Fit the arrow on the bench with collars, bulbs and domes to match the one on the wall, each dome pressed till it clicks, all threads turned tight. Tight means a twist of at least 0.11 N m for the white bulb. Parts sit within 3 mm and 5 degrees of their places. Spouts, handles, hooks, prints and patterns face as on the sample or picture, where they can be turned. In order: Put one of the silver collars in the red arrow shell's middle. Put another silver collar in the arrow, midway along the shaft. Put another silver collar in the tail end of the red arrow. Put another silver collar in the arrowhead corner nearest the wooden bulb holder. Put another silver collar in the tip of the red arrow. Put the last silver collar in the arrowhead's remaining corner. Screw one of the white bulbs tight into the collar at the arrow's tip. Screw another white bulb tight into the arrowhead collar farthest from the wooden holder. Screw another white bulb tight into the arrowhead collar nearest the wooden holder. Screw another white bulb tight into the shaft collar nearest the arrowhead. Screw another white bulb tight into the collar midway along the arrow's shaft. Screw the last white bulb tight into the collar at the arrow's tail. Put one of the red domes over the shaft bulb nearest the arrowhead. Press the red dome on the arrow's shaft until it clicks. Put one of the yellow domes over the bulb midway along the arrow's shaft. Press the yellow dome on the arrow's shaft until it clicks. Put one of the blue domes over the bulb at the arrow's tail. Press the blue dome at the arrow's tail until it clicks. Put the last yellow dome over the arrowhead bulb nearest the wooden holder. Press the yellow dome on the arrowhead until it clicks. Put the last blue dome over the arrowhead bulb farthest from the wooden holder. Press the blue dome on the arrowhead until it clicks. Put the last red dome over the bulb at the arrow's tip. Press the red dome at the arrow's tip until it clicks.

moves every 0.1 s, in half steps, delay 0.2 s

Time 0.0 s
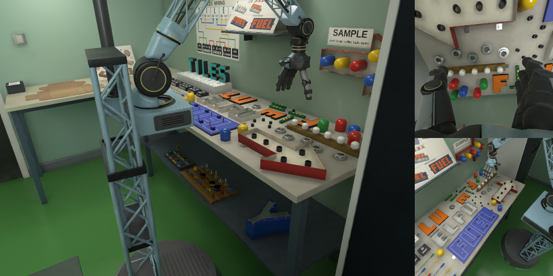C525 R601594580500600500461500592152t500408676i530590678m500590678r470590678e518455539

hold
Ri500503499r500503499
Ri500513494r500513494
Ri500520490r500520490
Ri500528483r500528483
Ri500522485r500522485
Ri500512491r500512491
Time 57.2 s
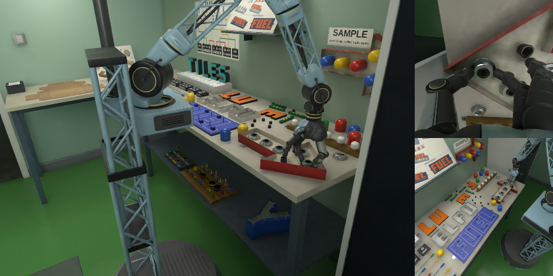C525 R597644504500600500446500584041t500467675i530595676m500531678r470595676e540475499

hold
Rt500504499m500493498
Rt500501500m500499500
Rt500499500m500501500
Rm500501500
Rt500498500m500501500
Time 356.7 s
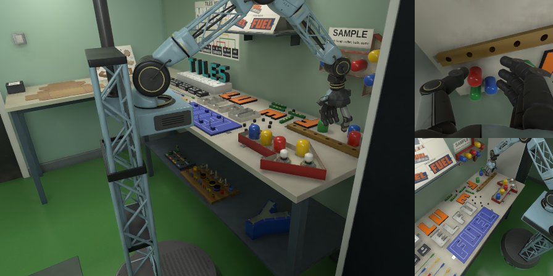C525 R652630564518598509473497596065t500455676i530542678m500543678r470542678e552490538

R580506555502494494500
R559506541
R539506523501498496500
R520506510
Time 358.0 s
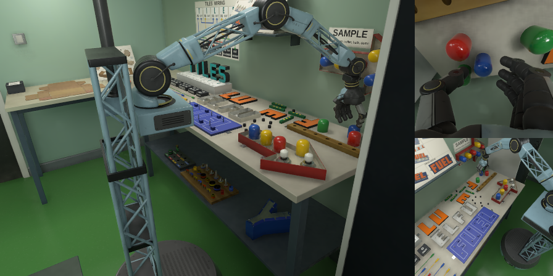C525 R672633577521597510469497595065t500455676i530542678m500543678r470542678e560508544

R521540508
R514528504
R510520503
R506512502
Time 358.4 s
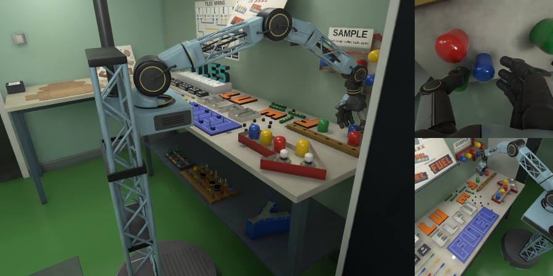C525 R676642578520597510469497595065t500455676i530542678m500543678r470542678e564518545

hold
hold
hold
Rt500502500i500498500m500498500r500498500
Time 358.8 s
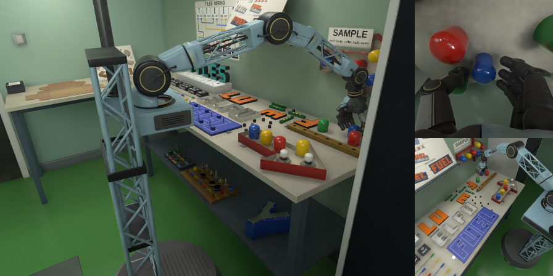C525 R677644579520597510469497595065t500455676i530542678m500543678r470542678e565522546

Rt500505500i500495500m500495500r500495500
Rt500508500m500492500
Rt500505500i500495500m500495500r500495500
Rt500505500i500495500m500495500r500495500
Rt500505500i500495500m500496500r500495500
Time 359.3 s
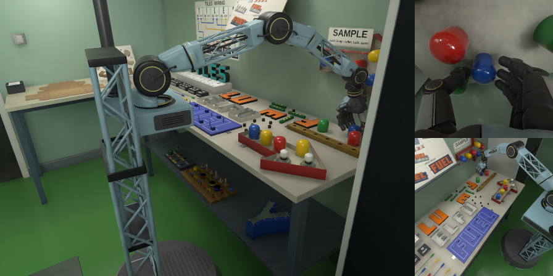C525 R677644579521597510469497595054t500460676i530538678m500537678r470538678e565522546

Ri500498500m500498500r500498500
Rt500513497i500495499m500493499r500495499
Rt500521494i500491498m500488498r500491498
R500492500m500488497r500492498
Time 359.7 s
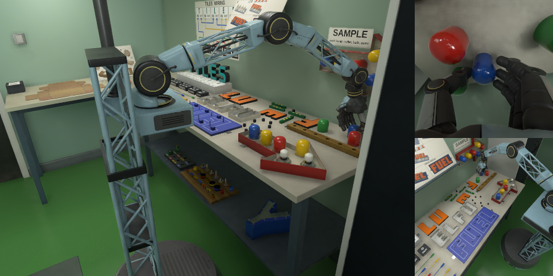C525 R677644578521597510469497595050t500463676i530534678m500537678r470534678e565522546

R498484499t500516496i500493498m500485497r500493499
R492472498t500509498i500497499m500485497r500498500
R485464496t500505499i500501500m500487498r500500501
R477456492t500503499i500503501m500488498r500502500
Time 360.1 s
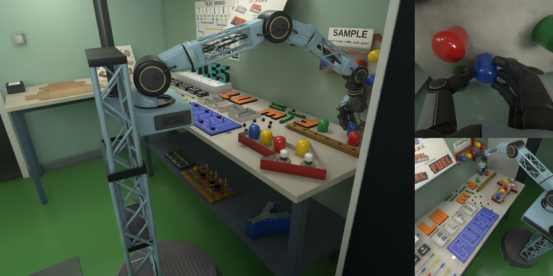C525 R677641578521597510469497595048t500468675i530527676m500540679r470527677e564519545

R475456491t500502500i500504502m500489499r500502501
R480462490499502502500t500501500i500503501m500490498r500503500
R482468491499506502500t500501501m500491499r500503501
R470458481500514500500t500501500i500501500m500492499
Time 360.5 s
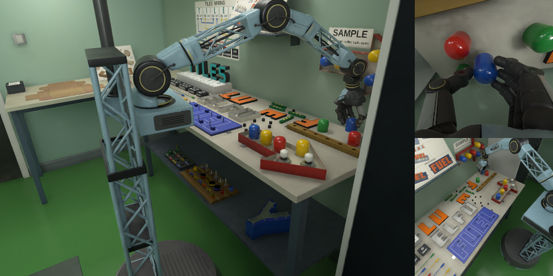C525 R673633577521597510469497595049t500466675i530530678m500539679r470529677e561510544

R450442470500522500500i500501500m500493499
R433434459500528500500t500502499m500494499r500501500e446406508
R424444452499532502500i500501500
R418464451499534502500
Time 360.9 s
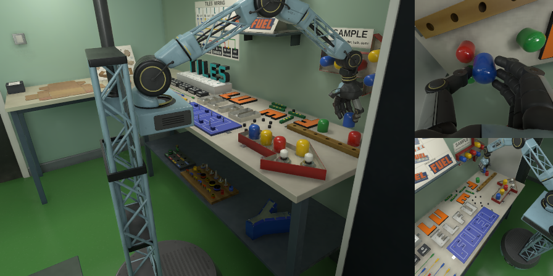C525 R663621570522597507484496599050t500464676i530531678m500537679r470532678e552493544

R415478448499536502500t500504499m500493499
R413490447499538502500t500507499i500499500m500492499r500498500
R415498448499538502500i500498499m500491498
R415502448499538502500t500508498
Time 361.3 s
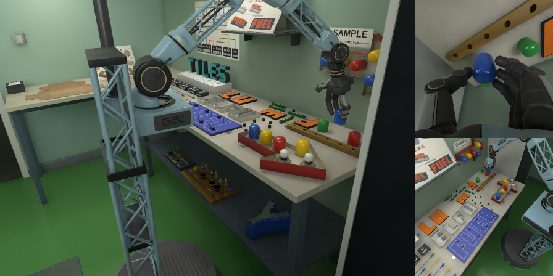C525 R647616561523597503506496600050t500463676i530531678m500536679r470532678e543480545

R413500445499536502500t500506499i500499500m500493499
R413498445498536501500t500504499r500501500e452462524
R415498446498538501500t500503500i500501501m500494499e455468527
R416500450499538502500e456470523
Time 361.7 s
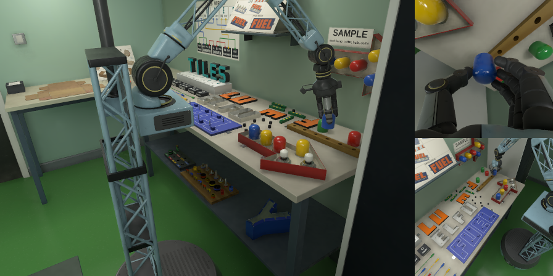C525 R627616547523597496536496593049t500464676i530530677m500537679r470530678e530467548

R415500448499538502500t500502500i500501500r500501500
R415500446499536502500i500501500r500501500
R415500446498536501500m500495499
R415500446498536501500i500501500r500501500
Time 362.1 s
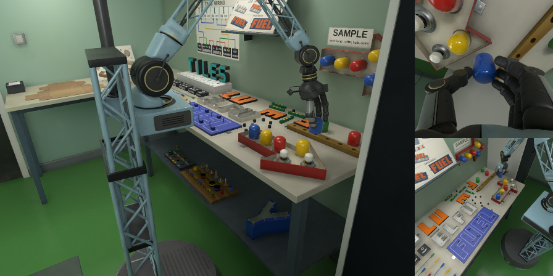C525 R611616538521597490558495581050t500464676i530531678m500537679r470531678e523462551

R415500448499538502500
R415500446499538502500
R417500446499536502500m500494499
R422506452499534502500t500503499
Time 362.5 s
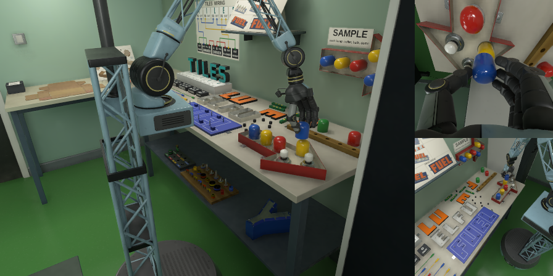C525 R593616526517597485578496563050t500464676i530532678m500537679r470532678e515457552

R431512458498530501500
R453516468498522501500
R472516482499514502500t500504499i500499500m500493498r500499500
R486512490t500505499m500492498
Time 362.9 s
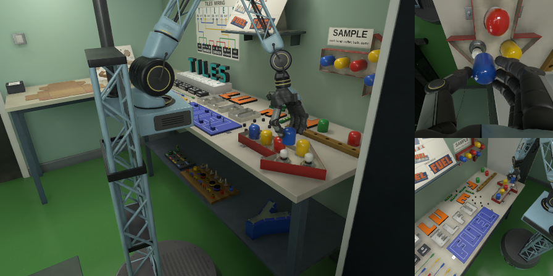C525 R577618516513597481590496543050t500463676i530532678m500537679r470532678e510454553

R497508497t500506499i500498500r500498500
R500506500
Rm500494499
R500502500t500505499i500501500
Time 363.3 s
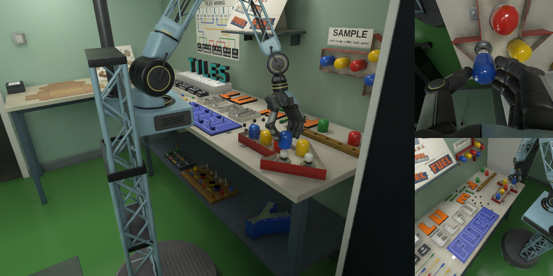C525 R575620514512597481592496539049t500464676i530530678m500536678r470531678e511455553

Rt500504499m500494499r500501500
Rt500503499m500494499
Ri500501500m500495499r500502500
hold
Rt500504499m500493499r500500499
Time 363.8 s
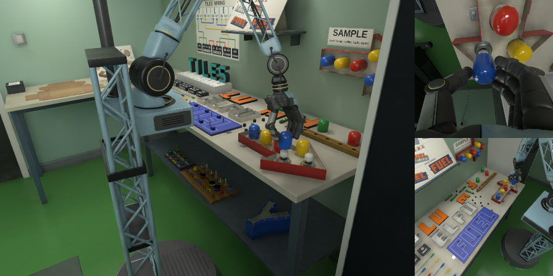C525 R575620514512597481592497539050t500463676i530531678m500537679r470532678e512455553

R500504500t500507499i500498500m500492499r500498500
R498522499r500498500
R498542501t500508498m500491498
R498550501t500506499m500492499
R500546500t500504499i500501500m500493498r500501500
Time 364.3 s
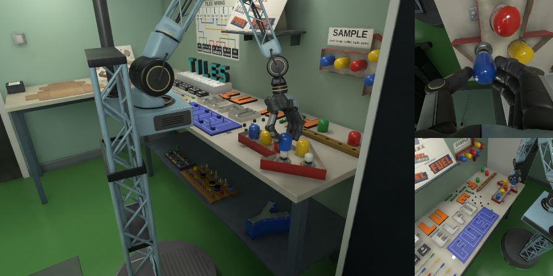C525 R574624514512597481592497539049t500464676i530530678m500537679r470530678e513456553

R500536500t500503500
R500526500t500502500i500502500m500494499
R500516500r500501500
R501510498r500501500
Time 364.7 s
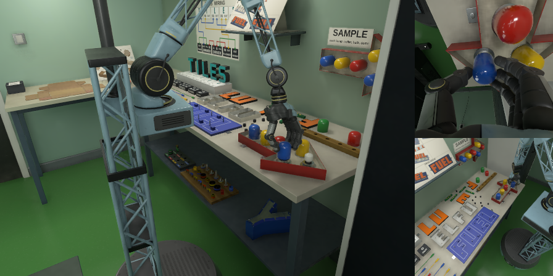C525 R574633515512597481592497539050t500464676i530530678m500537678r470531678e522462552

R499510498
R498512499
R498512499
R500510500
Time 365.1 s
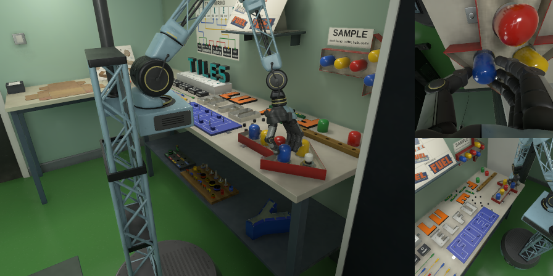C525 R574636514512597481592497539050t500464676i530531678m500537679r470532678e524463551

hold
hold
Rm500495499
R500504500t500501500m500498500
Rt500499500m500501500
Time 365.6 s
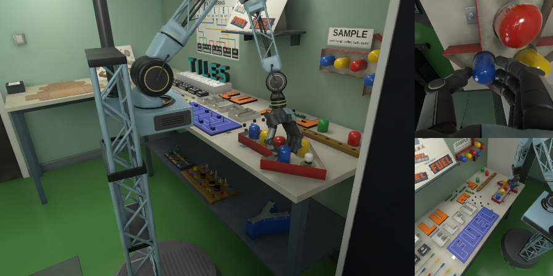C525 R574637514512597481592497539050t500464676i530531678m500537679r470532678e525464551

Ri500501500r500501500
Rt500499500i500502500m500501500r500502500
Rt500498500m500501500
Rt500496500i500504500m500503500r500504500
Rt500496500m500503500
Rt500498500i500504500m500502500r500503500
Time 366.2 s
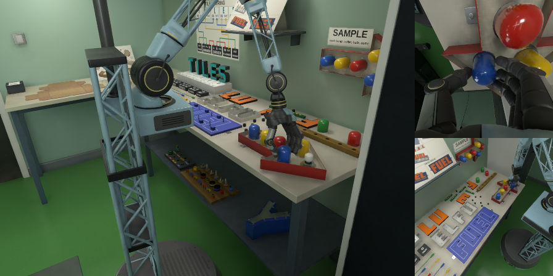C525 R574637514512597481592497539054t500461676i530533678m500539679r470534678e526464551

Rm500499500r500502500
R500496500m500498500
R500484500i500501500r500501500
R500472500
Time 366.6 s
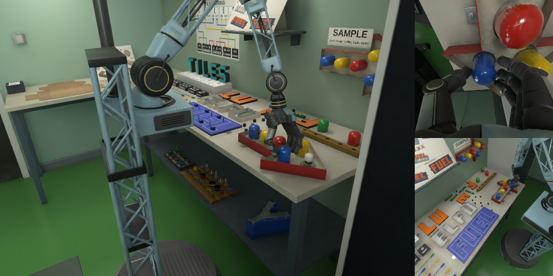C525 R574637514512597481592497539057t500459676i530537678m500540679r470537678e526464551

R500464500m500499499
R500468500
R500480500
hold
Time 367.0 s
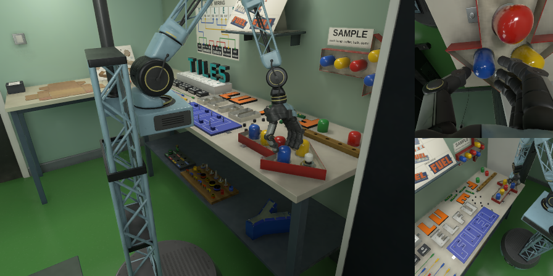C525 R574631514512597481592496539056t500459676i530537678m500538678r470537678e522461552

hold
hold
R500498500t500504499i500497500m500497500r500497500
R500496500t500508499i500493500m500494500r500493500
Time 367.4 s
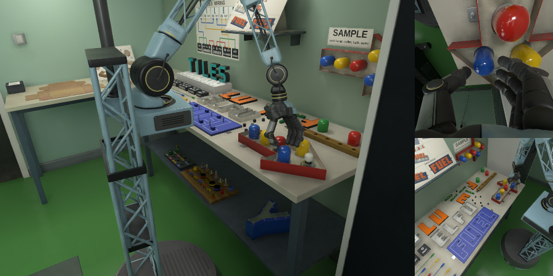C525 R574630514512597481592497539055t500459676i530537678m500538678r470537678e519460552

Rt500511499i500490500m500490500r500490500
Rt500512500i500489500m500489500r500489500
Rt500511500i500488500m500489500r500489500
Rt500504500i500499500m500498500r500499500
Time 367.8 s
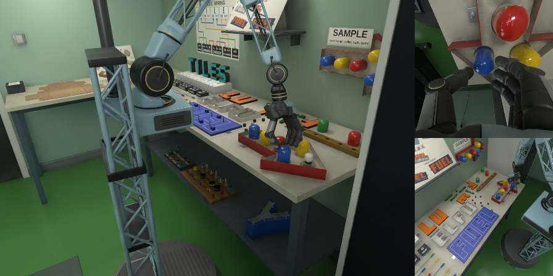C525 R574629514512597481592497539041t500467675i530530678m500531678r470530678e519459552

Rt500507498i500496499m500497499r500496499
Rt500501500i500499500m500499500r500499500
Rt500503500i500496500m500496500r500496500
R500502500t500502501i500496501m500497501r500496501
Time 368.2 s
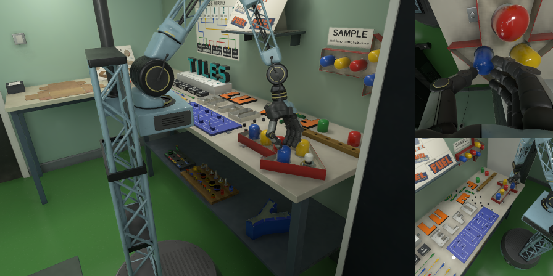C525 R574629514512597481592497539025t500476675i530523678m500524677r470523677e519459552

Rm500496501
R500506500t500503499i500499499m500499499r500499499
R498510499m500499499r500500499
R498516499
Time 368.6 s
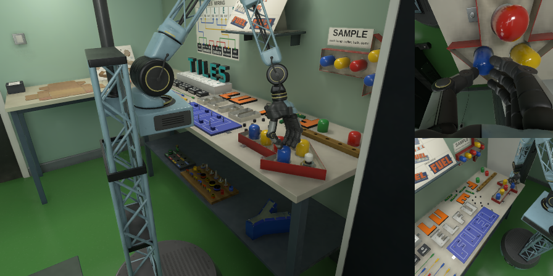C525 R575630514512597481592496539022t500477676i530519678m500523678r470519678e519460552

R500520500
R500524500
R500530500
R500532500
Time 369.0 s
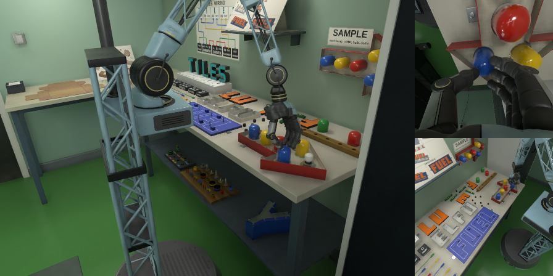C525 R574630514512597481592496539024t500478674i530520677m500526678r470520677e520460552

R500532500
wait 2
R502522501t500498502i500501500m500496500r500502500
R502512501t500489503i500509501m500504501r500511501
R500500500t500480503i500519501m500512501r500519501e497502510
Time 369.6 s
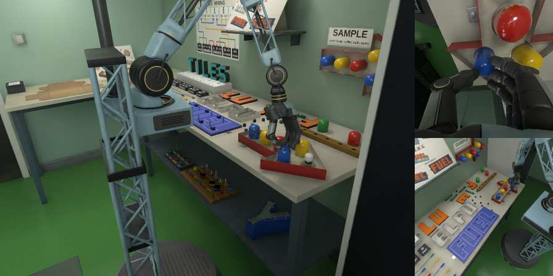C525 R574631514512597481592496539026t500479673i530521677m500528678r470520677e521461552

R500490500t500477503i500520501m500516501r500520501e491496510
R503482503t500477502r500514500
R511476505t500489500
R533474515502500501500t500496500
